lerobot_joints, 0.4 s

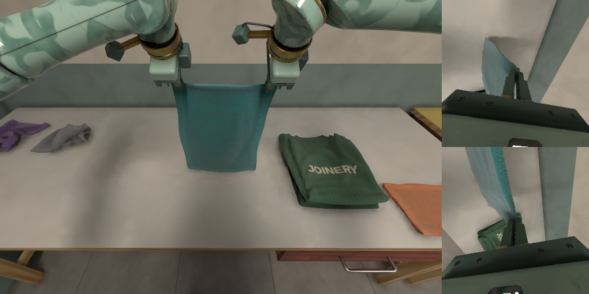R joints 122 29 -104 98 -123 90 -45, 565 -121 1196, 52 -1 -85, 85 -2 52, 4. L joints 103 27 -77 95 106 -114 13, 572 104 1198, 52 0 -85, 85 0 52, 6. Torso joints 373. Base. Head 0 45. Camera 135 -1 1412, 71 0 -71, 0 -100 0
{"right_j1.pos": 122.3, "right_j2.pos": 29.0, "right_j3.pos": -103.6, "right_j4.pos": 97.9, "right_j5.pos": -123.2, "right_j6.pos": 90.4, "right_j7.pos": -45.1, "right_grip.pos": 4, "left_j1.pos": 102.7, "left_j2.pos": 26.6, "left_j3.pos": -77.4, "left_j4.pos": 94.8, "left_j5.pos": 106.3, "left_j6.pos": -113.5, "left_j7.pos": 12.6, "left_grip.pos": 5, "t1.pos": 373.2, "forward.pos": 0.0, "left.pos": 0.0, "turn_left.pos": 0.0, "pan.pos": 0.0, "tilt.pos": 45.0}

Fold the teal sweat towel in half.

{"right_j1.pos": 122.4, "right_j2.pos": 29.1, "right_j3.pos": -103.6, "right_j4.pos": 98.1, "right_j5.pos": -123.3, "right_j6.pos": 90.4, "right_j7.pos": -45.2, "right_grip.pos": 2, "left_j1.pos": 102.7, "left_j2.pos": 26.5, "left_j3.pos": -77.4, "left_j4.pos": 94.8, "left_j5.pos": 106.3, "left_j6.pos": -113.6, "left_j7.pos": 12.7, "left_grip.pos": 7, "t1.pos": 373.2, "forward.pos": 0.4, "left.pos": -1.9, "turn_left.pos": -0.1, "pan.pos": 0.0, "tilt.pos": 45.1}
